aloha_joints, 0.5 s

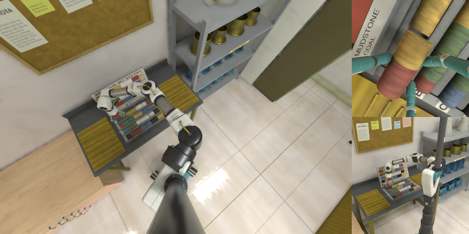R joints 79 26 -100 57 -95 69 54, 670 -149 94, 9 -4 -100, -93 34 -9, 46, tips 0 -37 199, 22 13 198, -22 13 198. Torso joints 511. Base. Head -57 68. Camera 10 -55 1182, 20 -31 -93, -84 -55 0
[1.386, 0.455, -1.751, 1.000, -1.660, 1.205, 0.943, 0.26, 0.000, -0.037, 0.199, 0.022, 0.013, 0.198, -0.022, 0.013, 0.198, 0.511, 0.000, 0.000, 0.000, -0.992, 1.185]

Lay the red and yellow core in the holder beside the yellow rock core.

[1.319, 0.405, -1.758, 0.894, -1.675, 1.153, 0.903, 0.18, 0.000, -0.015, 0.195, 0.018, -0.003, 0.195, -0.018, -0.003, 0.195, 0.511, 0.000, 0.000, 0.000, -0.991, 1.185]
